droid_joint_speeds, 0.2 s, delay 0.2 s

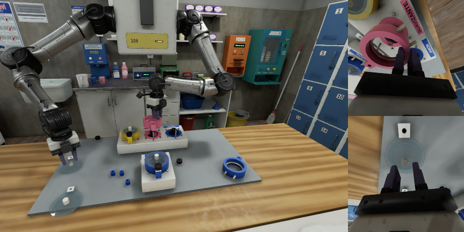R joints 38 55 -78 94 57 -61 14, 407 -350 63, 0 0 -100, -51 86 0, 30. L joints 38 23 -90 122 38 -97 141, 248 25 157, 0 0 -100, -71 71 0, 12. Torso joints 574. Base. Camera 1000 -37 504, -89 18 -42, 19 98 2

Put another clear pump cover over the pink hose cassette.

[-0.01, 0.00, 0.00, -0.01, 0.00, 0.01, 0.00, 0.68, 0.00, 0.00, 0.00, -0.01, 0.00, 0.01, 0.00, 1.00, 0.000, 0.000, 0.000, 0.00]
